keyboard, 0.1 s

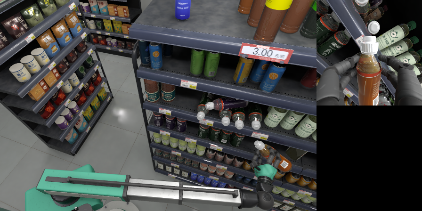R 489 933 425, 38 10 92, 49 -86 -11, 43, tips 19 -30 146, 18 29 146, -18 34 146, -18 -36 146. Camera 2120, -4 78 63, 100 6 0

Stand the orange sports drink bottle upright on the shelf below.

> f12 x15
